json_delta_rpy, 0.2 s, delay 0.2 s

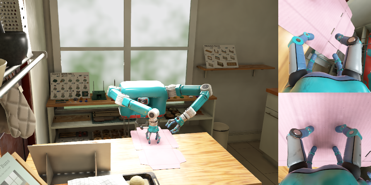R 560 -12 15, 0 1 -100, -68 73 1, 73, tips 0 -44 123, 44 0 122, 0 43 123, -43 0 123. L 417 161 39, -2 -77 -64, -2 -64 77, 73, tips 0 43 123, 43 0 123, 0 -43 123, -43 0 123. Base. Camera 2333 -434 891, -95 17 -27, 17 99 2

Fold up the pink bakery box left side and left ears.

{"right": {"index": {"index_x": -0.9, "index_y": 0.0, "index_z": 1.4}}, "left": {"position": {"x": -0.2, "y": -8.1, "z": 10.0}}}
